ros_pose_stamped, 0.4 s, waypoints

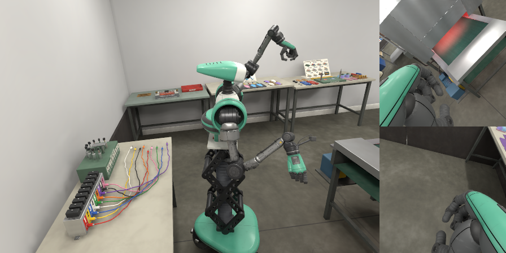R 377 -407 1033, 32 9 -94, -6 -99 -12, 7, tips 18 31 106, 18 63 108, 6 43 74, -10 40 66, -22 39 60. L 405 232 1500, 0 0 -100, -100 0 0, 6, tips 18 -32 107, 18 -62 107, 6 -44 74, -10 -40 66, -21 -39 60. Base. Camera 28 -1378 1766, -18 90 -40, 98 16 -9
right_pose: {position: {x: 0.3765, y: -0.4070, z: 1.0334}, orientation: {x: -0.985, y: 0.041, z: -0.159, w: 0.054}}
right_gripper: {position: 0.0072}
right_thumb: {thumb_x: 0.0177, thumb_y: 0.0309, thumb_z: 0.1059}
right_index: {index_x: 0.0180, index_y: 0.0631, index_z: 0.1080}
right_middle: {middle_x: 0.0063, middle_y: 0.0431, middle_z: 0.0737}
right_ring: {ring_x: -0.0097, ring_y: 0.0402, ring_z: 0.0661}
right_little: {little_x: -0.0215, little_y: 0.0388, little_z: 0.0597}
left_pose: {position: {x: 0.4049, y: 0.2320, z: 1.5001}, orientation: {x: 0.707, y: -0.707, z: -0.001, w: 0.002}}
left_gripper: {position: 0.0064}
left_thumb: {thumb_x: 0.0177, thumb_y: -0.0316, thumb_z: 0.1068}
left_index: {index_x: 0.0180, index_y: -0.0625, index_z: 0.1074}
left_middle: {middle_x: 0.0064, middle_y: -0.0436, middle_z: 0.0743}
left_ring: {ring_x: -0.0097, ring_y: -0.0404, ring_z: 0.0664}
left_little: {little_x: -0.0215, little_y: -0.0392, little_z: 0.0598}
base: {forward: 0.0000, left: 0.0000, turn_left: 0.000}

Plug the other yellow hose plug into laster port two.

right_pose: {position: {x: 0.3759, y: -0.4066, z: 1.0338}, orientation: {x: -0.985, y: 0.041, z: -0.160, w: 0.054}}
right_gripper: {position: 0.0075}
right_thumb: {thumb_x: 0.0177, thumb_y: 0.0307, thumb_z: 0.1067}
right_index: {index_x: 0.0180, index_y: 0.0629, index_z: 0.1080}
right_middle: {middle_x: 0.0063, middle_y: 0.0431, middle_z: 0.0738}
right_ring: {ring_x: -0.0098, ring_y: 0.0403, ring_z: 0.0655}
right_little: {little_x: -0.0213, little_y: 0.0388, little_z: 0.0598}
left_pose: {position: {x: 0.4040, y: 0.2327, z: 1.5002}, orientation: {x: 0.707, y: -0.707, z: -0.001, w: 0.001}}
left_gripper: {position: 0.0066}
left_thumb: {thumb_x: 0.0173, thumb_y: -0.0314, thumb_z: 0.1070}
left_index: {index_x: 0.0180, index_y: -0.0627, index_z: 0.1074}
left_middle: {middle_x: 0.0064, middle_y: -0.0437, middle_z: 0.0749}
left_ring: {ring_x: -0.0098, ring_y: -0.0404, ring_z: 0.0665}
left_little: {little_x: -0.0213, little_y: -0.0393, little_z: 0.0598}
base: {forward: -0.0044, left: 0.0287, turn_left: 0.267}
